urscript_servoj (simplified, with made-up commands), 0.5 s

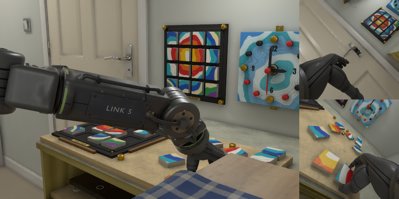R joints 97 88 -112 78 109 -41 -26, 479 -568 34, 0 0 -100, 99 13 0, 32, tips 12 8 105, 12 68 105, 5 37 62, -8 34 56, -18 33 50. L joints -21 53 22 128 21 -32 37, 499 379 130, 71 0 -71, -71 0 -71, 81, tips 13 10 103, 18 -89 104, 3 -90 105, -11 -90 102, -24 -88 86. Torso joints 629. Base. Camera 68 -1014 344, 52 83 -21, 84 -54 -1
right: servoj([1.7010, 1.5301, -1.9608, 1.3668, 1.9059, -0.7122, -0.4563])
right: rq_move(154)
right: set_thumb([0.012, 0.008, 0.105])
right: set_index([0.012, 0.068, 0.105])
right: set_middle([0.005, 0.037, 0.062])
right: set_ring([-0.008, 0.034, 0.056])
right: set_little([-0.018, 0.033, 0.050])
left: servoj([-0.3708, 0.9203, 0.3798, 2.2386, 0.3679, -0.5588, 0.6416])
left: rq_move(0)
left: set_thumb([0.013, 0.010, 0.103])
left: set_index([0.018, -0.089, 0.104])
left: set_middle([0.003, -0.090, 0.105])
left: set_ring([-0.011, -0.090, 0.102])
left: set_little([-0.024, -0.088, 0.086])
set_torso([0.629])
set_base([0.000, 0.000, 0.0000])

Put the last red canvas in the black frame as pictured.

right: servoj([1.7334, 1.5479, -1.9262, 1.3901, 1.8592, -0.7722, -0.4178])
right: rq_move(207)
right: set_thumb([0.014, 0.022, 0.103])
right: set_index([0.014, 0.054, 0.103])
right: set_middle([0.005, 0.037, 0.057])
right: set_ring([-0.008, 0.034, 0.052])
right: set_little([-0.017, 0.033, 0.046])
set_base([0.000, 0.000, -0.0001])
